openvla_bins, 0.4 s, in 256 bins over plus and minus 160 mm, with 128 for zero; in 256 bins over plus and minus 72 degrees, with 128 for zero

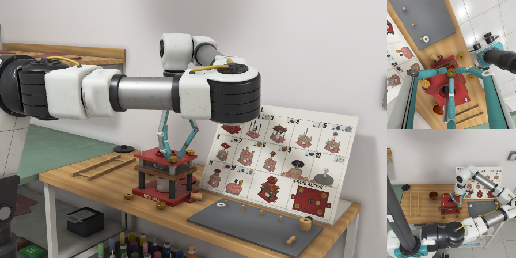R -59 71 1142, -4 96 27, -100 -4 0, 25, tips 0 -20 199, 17 10 198, -16 9 198. Base. Camera 471, 2 -97 -22

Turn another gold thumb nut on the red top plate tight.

128 131 129 129 109 123 39 128 123 130 129 128 130 123 131 130 128 128 128
